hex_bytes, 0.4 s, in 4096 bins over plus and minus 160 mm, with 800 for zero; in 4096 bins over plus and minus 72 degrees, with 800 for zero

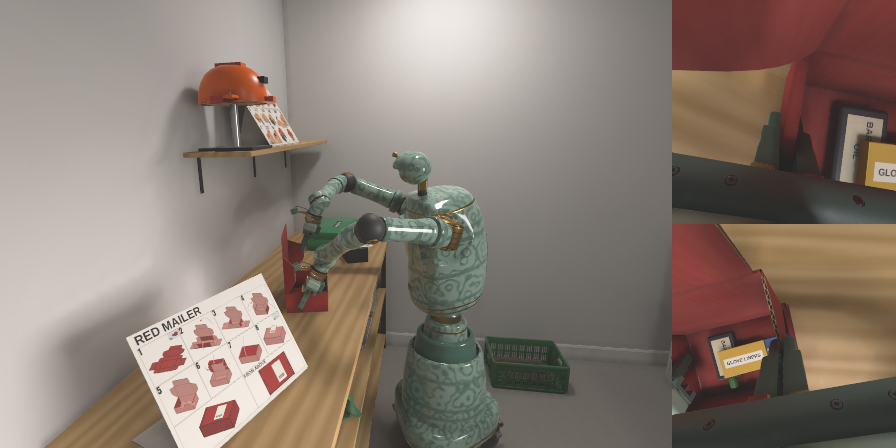R -153 480 1632, -37 93 3, -3 -4 100, 2. L -147 635 1408, -47 88 0, -1 0 100, 9. Base. Camera 668, -1 23 97, 100 3 0

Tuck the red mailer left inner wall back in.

7F17F9835800800800FFF7A98018AE7FD804800ED4800800800
